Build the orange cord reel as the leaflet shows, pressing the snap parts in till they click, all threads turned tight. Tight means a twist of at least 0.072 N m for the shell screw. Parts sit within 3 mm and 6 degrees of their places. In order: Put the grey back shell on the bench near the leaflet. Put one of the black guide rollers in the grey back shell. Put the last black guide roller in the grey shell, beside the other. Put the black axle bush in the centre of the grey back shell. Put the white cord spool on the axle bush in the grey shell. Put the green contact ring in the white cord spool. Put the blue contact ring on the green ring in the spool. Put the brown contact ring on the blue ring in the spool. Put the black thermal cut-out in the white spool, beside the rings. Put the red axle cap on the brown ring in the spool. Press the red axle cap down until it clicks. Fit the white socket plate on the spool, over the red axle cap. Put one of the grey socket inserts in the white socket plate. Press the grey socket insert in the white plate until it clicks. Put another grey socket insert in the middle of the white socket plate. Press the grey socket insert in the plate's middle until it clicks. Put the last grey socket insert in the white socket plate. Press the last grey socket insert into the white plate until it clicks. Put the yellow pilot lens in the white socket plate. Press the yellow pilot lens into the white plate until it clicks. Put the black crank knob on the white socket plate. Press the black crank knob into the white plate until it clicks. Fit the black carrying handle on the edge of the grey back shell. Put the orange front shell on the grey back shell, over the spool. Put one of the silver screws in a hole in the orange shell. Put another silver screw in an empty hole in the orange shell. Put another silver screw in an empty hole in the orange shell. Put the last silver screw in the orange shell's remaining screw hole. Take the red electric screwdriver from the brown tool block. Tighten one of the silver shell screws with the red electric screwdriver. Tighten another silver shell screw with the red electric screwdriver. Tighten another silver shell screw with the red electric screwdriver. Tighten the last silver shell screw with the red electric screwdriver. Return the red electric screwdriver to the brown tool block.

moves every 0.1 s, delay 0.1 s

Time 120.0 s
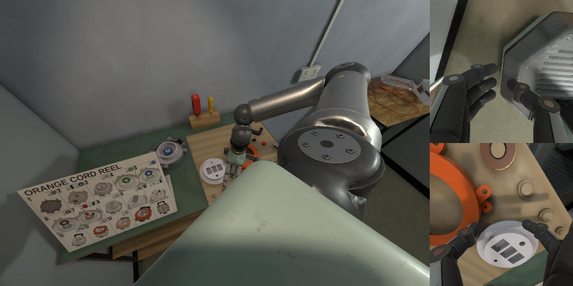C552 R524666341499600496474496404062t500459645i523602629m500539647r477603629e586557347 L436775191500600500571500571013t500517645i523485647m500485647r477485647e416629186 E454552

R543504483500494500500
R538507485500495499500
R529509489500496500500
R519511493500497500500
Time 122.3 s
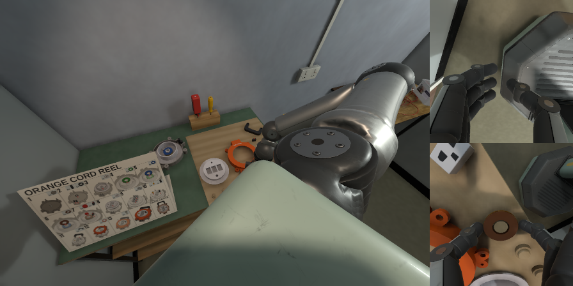C552 R545677333499600496485496401049t500465645i523602629m500532647r477603629e600552335 L435775191500600500571500571013t500517645i523485647m500485647r477485647e416629186 E454552

Rt500507498i500494505m500488497r500493506
Ri500492506
Rt500509499i500493506r500494505
Rt500508499i500494505m500488498r500494505
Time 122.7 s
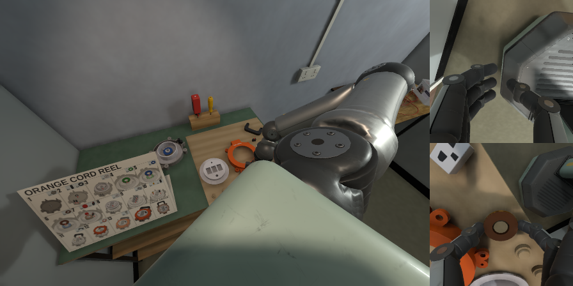C552 R545677333499600496485496401046t500466645i523597634m500531646r477598633e600552336 L435775191500600500571500571013t500517645i523485647m500485647r477485647e416629186 E454552

Ri500493504r500493505
Rr500493505
R500497498
R500495498
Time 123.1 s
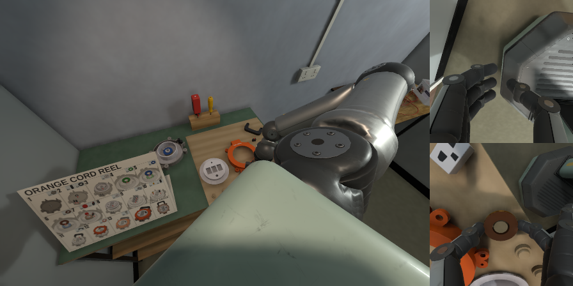C552 R545677333499600496485496401046t500467645i523588641m500531646r477591639e600552336 L435775191500600500571500571013t500517645i523485647m500485647r477485647e416629186 E454552

R500493499
R499490499
R497486500
R493484501500500499500
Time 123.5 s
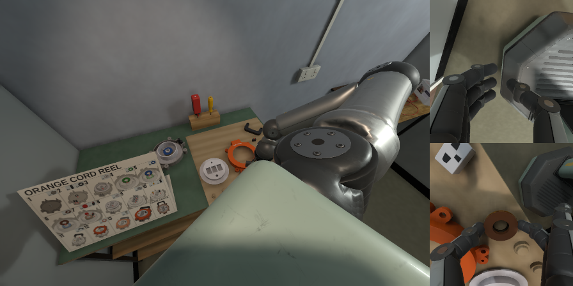C552 R545675333499600496485496401046t500467645i523584643m500531646r477588641e601551334 L435775191500600500571500571013t500517645i523485647m500485647r477485647e416629186 E454552

R483485505
R471487509
R461492513
R455496515
